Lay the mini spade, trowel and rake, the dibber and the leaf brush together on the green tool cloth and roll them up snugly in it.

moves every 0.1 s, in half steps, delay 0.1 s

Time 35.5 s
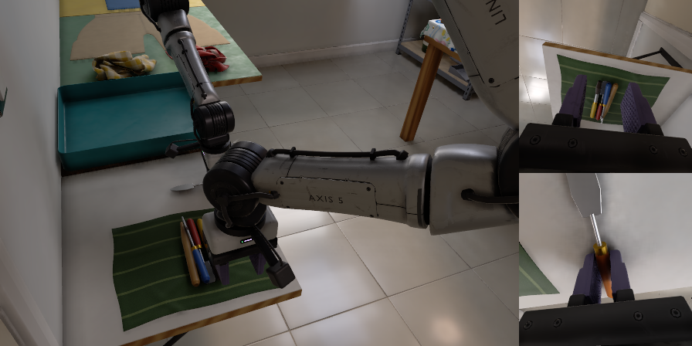C540 R476667443500600500469500595015e442575501 L494628347500600500407500463044e564550318

R500472500e487494510
R500464500e489492514
R499466502e493492515
R500480500e495496509
R500494500
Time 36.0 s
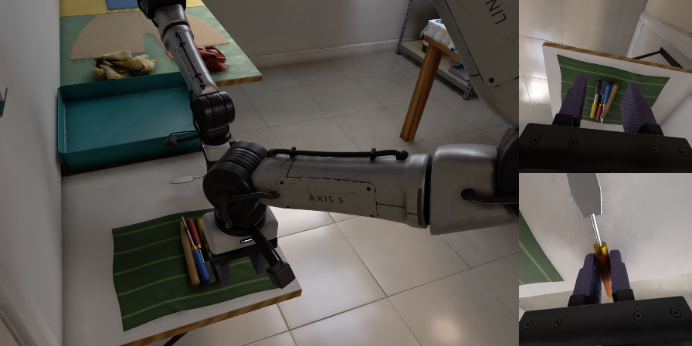C540 R476660443500600500469500595015e440573504 L494628347500600500407500463044e564550318

hold
hold
R498498476500476500500
R496496449500450500500
R492496426500434500500
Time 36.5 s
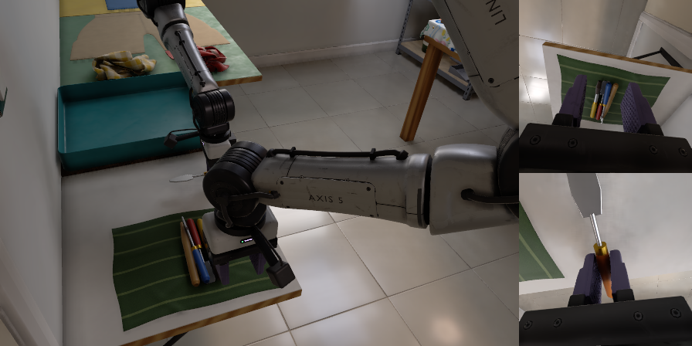C540 R476660440500600500458500591015e438575499 L494628347500600500407500463044e564550318

R492496421500426500500e459518413
R492494418500422500500e455514405
R491494417500422500500e460508404
R492494418500422500500e466502403
R494494420500422500500e467498402
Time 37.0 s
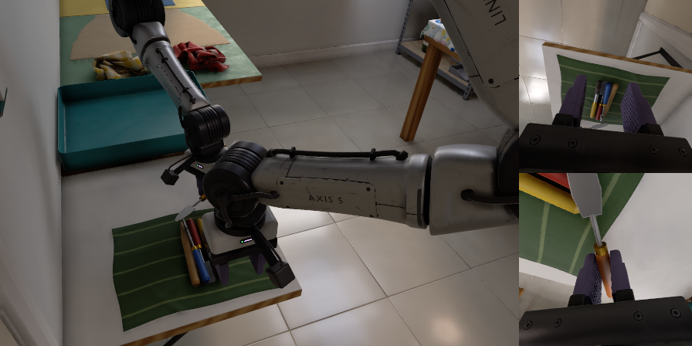C540 R474659419500600500410500544015e428578475 L494628347500600500407500463044e564550318

R491494420500422500500
R492494421500422500500
R493500427500428500500
R496508436500440500500
R496518462500464500500
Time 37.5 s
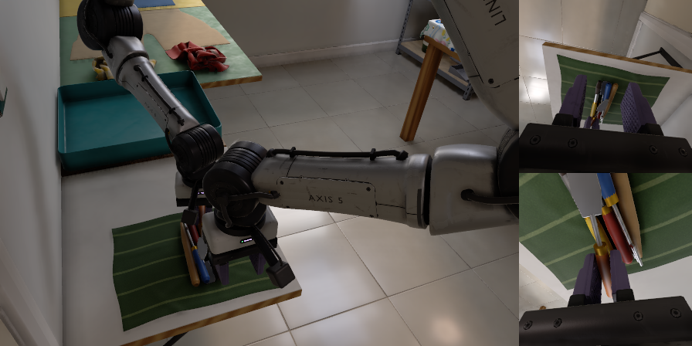C540 R472658399500600500403500477015e423575451 L494628347500600500407500463044e564550318

R498524486500486500515
R499518502500498500506
R500508503
hold
hold
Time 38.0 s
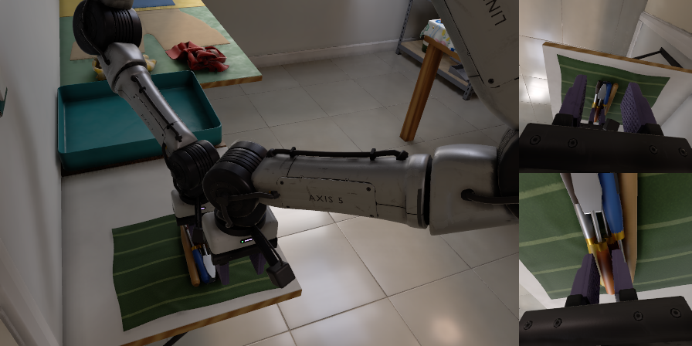C540 R472662395500600500406500467028e425575449 L494628347500600500407500463044e564550318

hold
hold
hold
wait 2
R502478501e486494499 L507514518500500500484
R507458508500500500507 L513532535500502500500
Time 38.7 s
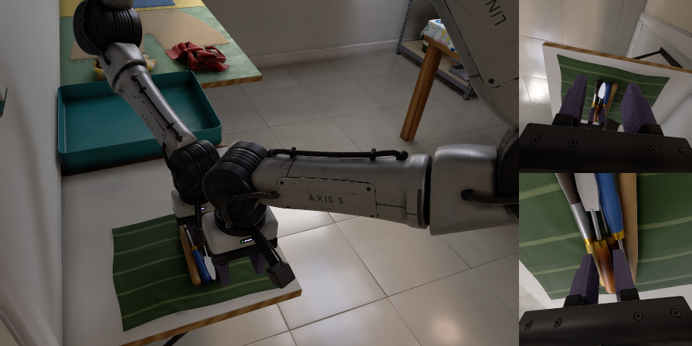C540 R472662395500600500406500467021e424575449 L494628347500600500407500463044e564551319

R530462533 L519550557
R559480561 L523560565500502500500
R577496577 L528564575500504500500
R574504577e535516537 L528566575
R562506563 L527566574
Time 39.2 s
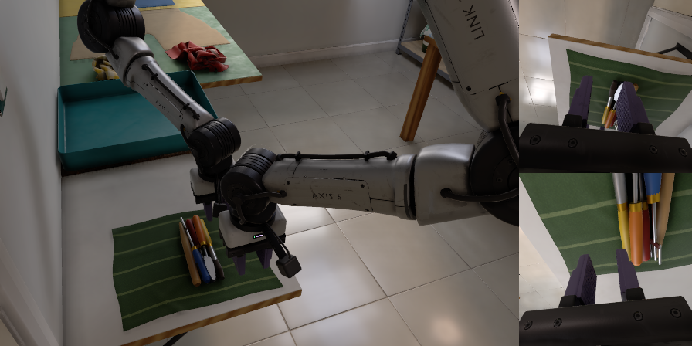C540 R484655408500600500406500467028e427578458 L500643363500600500406500465028e564559332

R547506547 L526562571500502500500
R526504525 L521552559500504500500
L514538544
L507520520
hold
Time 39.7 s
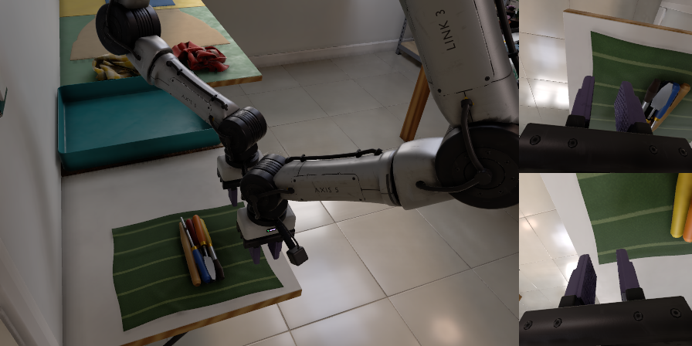C540 R492656416500600499406499467028e431579461 L505656379500600500406500467028e563565344

hold
hold
R499516502 L500516500
R497532500501500498500 L500532500
R498542499 L497542500
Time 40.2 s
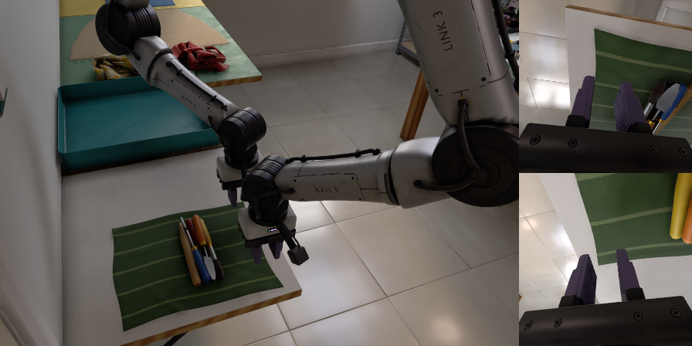C540 R492659416500600500406500467028e432579461 L505659379500600500406500467028e562566345

R498542499 L497542500
R500534500 L498534499
R500522500 L500522500
R498516499 L500516497
R501512498 L501514498
